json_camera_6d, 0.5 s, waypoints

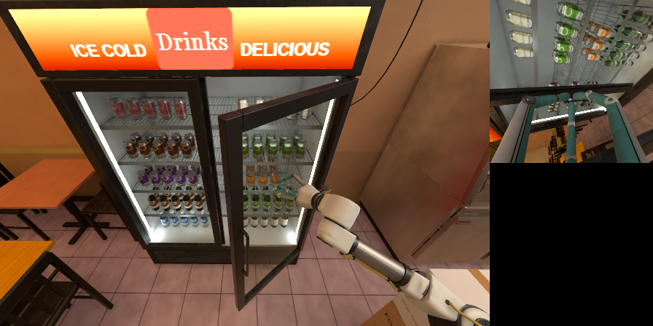R 145 91 792, -45 -16 88, -21 98 7, 10, tips 0 -10 200, 9 6 200, -11 7 200. Base. Head 0 36. Camera 986, -1 -81 -59
{"arm": {"position": [0.145, 0.091, 0.792], "rotation": [0.867, 0.150, 0.476, -0.208, 0.976, 0.071], "gripper": 0.010, "thumb": [0.000, -0.010, 0.200], "index": [0.009, 0.006, 0.200], "middle": [-0.011, 0.007, 0.200]}, "base": [0.000, 0.000, 0.000], "head": [0.000, 0.630]}

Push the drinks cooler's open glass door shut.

{"arm": {"position": [0.085, 0.040, 0.879], "rotation": [0.898, 0.001, 0.441, -0.132, 0.954, 0.268], "gripper": 0.010, "thumb": [0.000, -0.012, 0.199], "index": [0.010, 0.005, 0.200], "middle": [-0.009, 0.005, 0.200]}, "base": [0.000, 0.000, 0.000], "head": [0.000, 0.630]}
